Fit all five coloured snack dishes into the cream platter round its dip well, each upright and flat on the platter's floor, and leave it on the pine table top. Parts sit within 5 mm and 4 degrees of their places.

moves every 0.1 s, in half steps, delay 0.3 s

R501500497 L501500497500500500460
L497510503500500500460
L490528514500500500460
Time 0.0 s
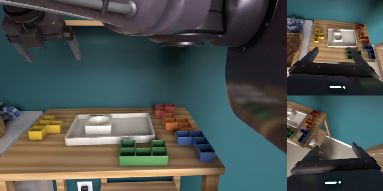C518 R648522415465573558584497554110e694490306 L446520389504573568600494500110e460485271

L484552527
L476570538498500501460
R498498501 L472580546499498503460
L469582549499498503460
L468578552498500501464e461510558
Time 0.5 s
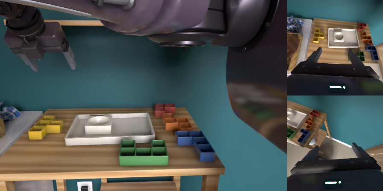C518 R648522415465573558584497554110e694490306 L443529394504574568600494500082e458485273

L468576552498500501500e463514562
L466572554499498503500e466512565
L463570558e469514573
L463568562499498503500
L462564565497498503500
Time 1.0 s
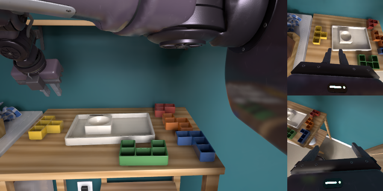C518 R648521415465573558584497554110e694491306 L434551409503575566600495500024e447486288

L460560567
L458556568499498503500
L457550570497498503500
L456548573
L459542570497498503500
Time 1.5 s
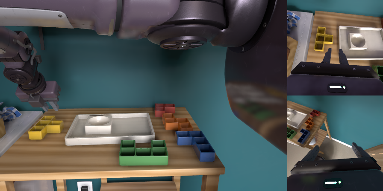C518 R648522415465573558584497554110e694490306 L423570427501577564600497501024e440491310

L462538565497498503500
R503500497 L469532551496498501500
L480526533496498501500
L489514517499498503500
hold
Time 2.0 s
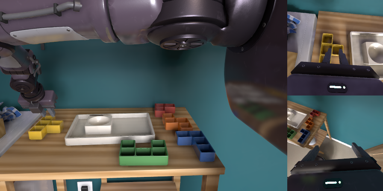C518 R648522415465573558584497554110e694491305 L411583446499579561600499502024e440500336

hold
hold
L502498499
hold
hold
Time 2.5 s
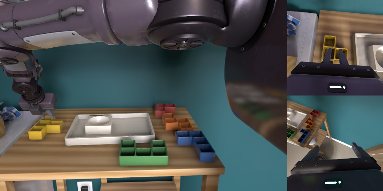C518 R648522415465573558584497554110e694491305 L409586449498580560600500503024e443503344

L504496499
hold
hold
hold
L500512500
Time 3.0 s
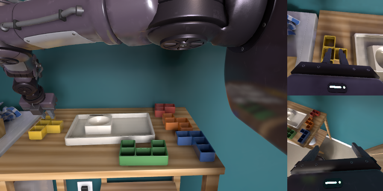C518 R648522415465573558584497554110e694491305 L409586449498580560600500503024e443503344

L501526502
L503532501
L501530497498500501476
L501522497
L501514497
hold
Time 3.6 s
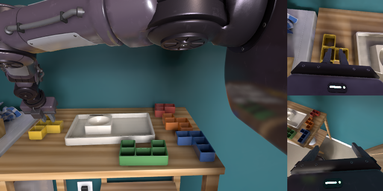C518 R648522415465573558584497554110e694491305 L409591450498580560600500503024e444505346

hold
hold
hold
hold
hold
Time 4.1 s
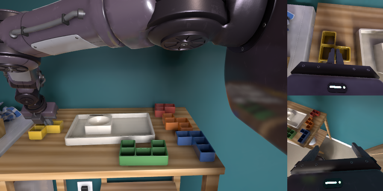C518 R648522415465573558584497554110e694491305 L409595450498580560600500503004e445507348

hold
hold
L501496497
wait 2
L503472497
L505448496500498500500
L515438495502490499500e485470471
L531442493502480499500e485468465
L542456493501470502500
L549474493500466500500
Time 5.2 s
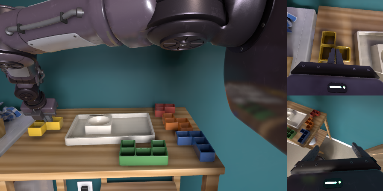C518 R648522415465573558584497554110e694491305 L409590450498580559600500504003e443504345

L550484493500464500500
L552490492500464500500
L552492492500464500500
L552496490500464500500
L554496489500464500500
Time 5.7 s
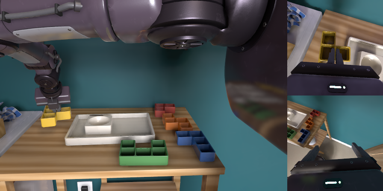C518 R648522415465573558584497554110e694490305 L420581448481580557595500532003e441499338

L554496489500464500500
L554496489500464500500
L553496487500464500500
L553496487500464500500
L553498487500464500500
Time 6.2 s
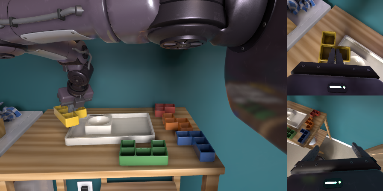C518 R648522415465573558584497554110e694490305 L434580446463580547578500563003e442501343

L553498487500464500500
L553498487500464500500e546506575
L549498489498468501500e547480577
L542496492498474501500e545446573
L536496489499476498500e549430565
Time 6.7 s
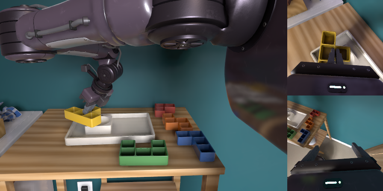C518 R648522415465573558584497554110e694490305 L449579443449580532552500585003e449505358

Re502500506 L540496486500470500500e563428569
L548496485500466500500e582436575
L553496487498464501500e592446567
L553498487498464501500e592462556
L547500488500468500500e579478542
